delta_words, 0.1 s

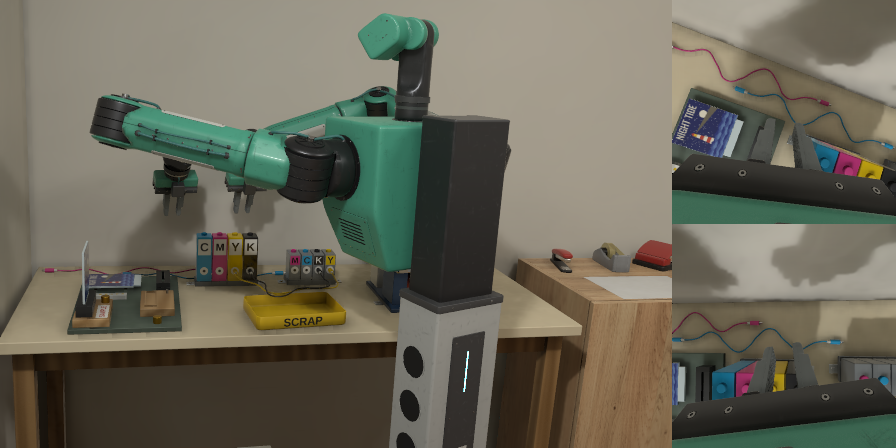R -242 432 2046, -16 91 38, 92 0 39, 22. L -423 434 1971, -17 90 40, 92 -1 40, 22. Base. Camera 637, 1 22 98, 100 -6 0

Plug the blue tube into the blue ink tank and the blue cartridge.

R right 1 down 1 away 1 cw 5 L left 3 down 1 away 1 ccw 4 B500500500
